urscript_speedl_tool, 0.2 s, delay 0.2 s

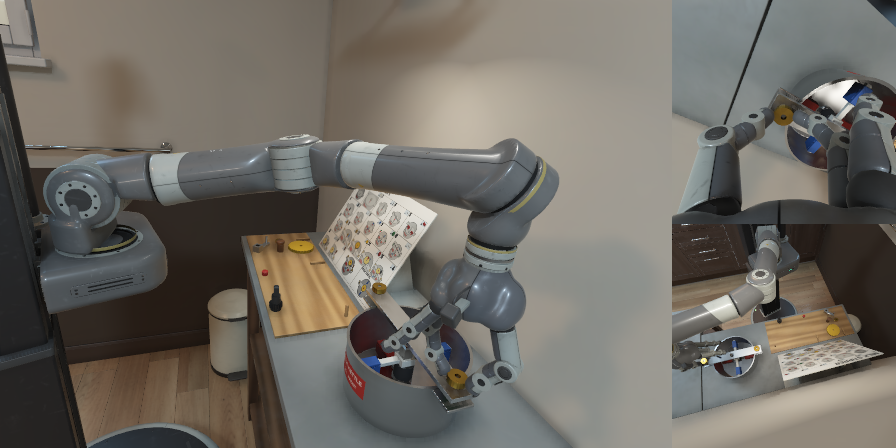R 210 366 409, 0 100 0, -72 1 70, 24, tips 0 -26 176, 30 103 173, 0 22 178, -30 97 176. Camera 525, 3 36 93, 100 -9 0

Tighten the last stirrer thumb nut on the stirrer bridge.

speedl(in_tool([0.001, 0.001, -0.023, 0.00, -0.01, -1.16]), a=5)
rq_move(203)
set_thumb([0.000, -0.018, 0.001])
set_index([0.000, -0.007, 0.005])
set_middle([0.000, 0.019, 0.002])
set_ring([0.000, 0.000, 0.000])
